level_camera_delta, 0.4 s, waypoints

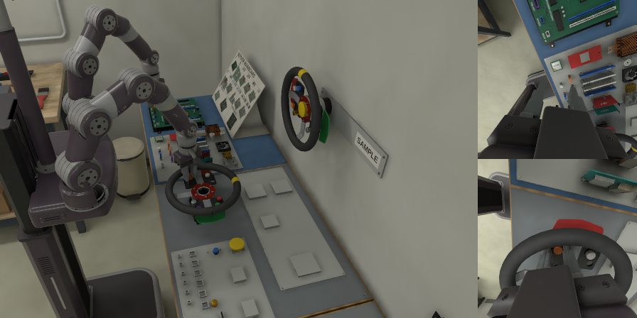R -168 986 1168, 1 100 1, 79 -1 62, 24. L -349 888 1535, 1 100 0, 97 -1 -24, 46. Base. Camera 1951, 1 61 79, 100 -2 0

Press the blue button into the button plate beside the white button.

R507464483500501501500 L500500500500500500500 B500500500
